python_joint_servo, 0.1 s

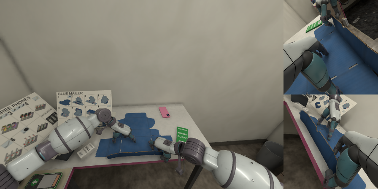R joints 43 54 -50 124 40 -43 16, 561 -100 33, 17 17 -97, 68 69 24, 33, tips 23 21 137, 24 95 139, 8 54 93. L joints 64 41 -55 94 85 -69 -51, 658 111 17, 0 0 -100, -2 100 0, 85, tips 22 13 151, 21 -129 153, 8 -55 93. Torso joints 502. Base. Head -1 31. Camera 186 -2 675, 86 -1 -51, -1 -100 0
right.servo_j([0.756, 0.944, -0.873, 2.170, 0.690, -0.748, 0.278])
right.gripper.move(0.033)
right.move_thumb(0.023, 0.021, 0.137)
right.move_index(0.024, 0.095, 0.139)
right.move_middle(0.008, 0.054, 0.093)
left.servo_j([1.115, 0.708, -0.953, 1.648, 1.485, -1.204, -0.899])
left.gripper.move(0.085)
left.move_thumb(0.022, 0.013, 0.151)
left.move_index(0.021, -0.129, 0.153)
left.move_middle(0.008, -0.055, 0.093)
torso.move(0.502)
base.move(0.000, 0.000, 0.000)
head.move(-0.012, 0.544)

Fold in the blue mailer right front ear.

right.servo_j([0.898, 0.970, -0.976, 2.084, 0.990, -0.673, -0.009])
left.servo_j([1.114, 0.698, -0.976, 1.627, 1.461, -1.212, -0.909])
left.gripper.move(0.070)
left.move_thumb(0.022, 0.008, 0.152)
left.move_index(0.026, -0.112, 0.157)
torso.move(0.501)
